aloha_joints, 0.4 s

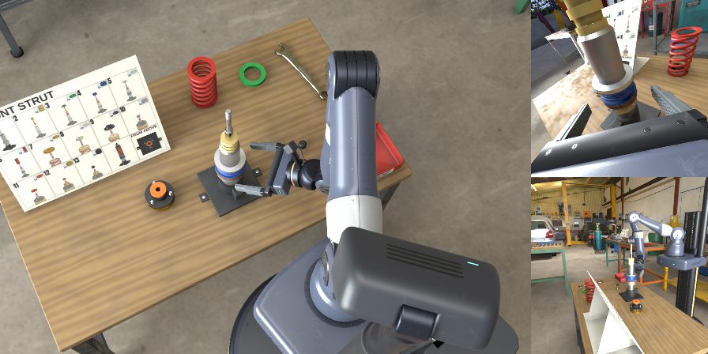R joints 38 73 113 112 70 -7, 449 -55 153, 78 50 -38, 55 -84 1, 110. Torso joints 541. Base. Camera -39 360 1584, 28 -28 -92, -64 -77 4
[0.660, 1.282, 1.972, 1.947, 1.220, -0.122, 1.00, 0.541, 0.000, 0.000, 0.000]

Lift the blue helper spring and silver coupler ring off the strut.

[0.522, 1.278, 1.934, 2.065, 1.223, -0.075, 0.64, 0.541, 0.000, 0.000, 0.000]
